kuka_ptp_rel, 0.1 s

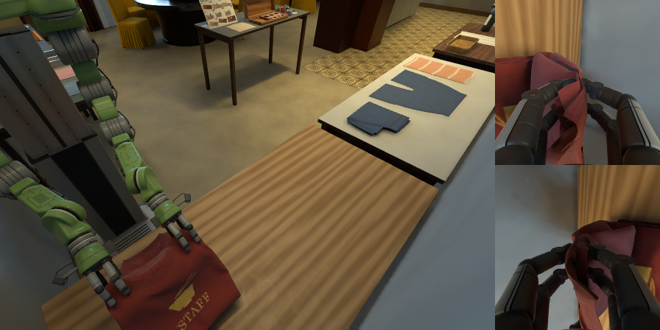R joints -14 3 31 67 -6 -48 -148, 731 -91 1040, 88 1 -47, -47 -1 -88, 2, tips 19 -10 144, 18 9 144, -18 10 144, -18 -8 143. L joints -11 1 36 60 -6 -43 -150, 737 121 1022, 88 1 -47, 47 0 88, 1, tips 19 9 143, 18 -8 144, -18 -10 145, -18 9 144. Torso joints 836. Base. Camera 1097 13 1694, -50 49 -71, 71 70 -2

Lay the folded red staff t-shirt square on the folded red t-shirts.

R: PTP_REL {A1 0.14, A2 -1.07, A3 0.07, A4 0.63, A5 0.51, A6 0.61, A7 -0.88}
R: GRIP(0.0)
L: PTP_REL {A1 -0.13, A2 -0.70, A3 -0.12, A4 0.40, A5 -0.47, A6 0.42, A7 0.30}
L: GRIP(0.0)
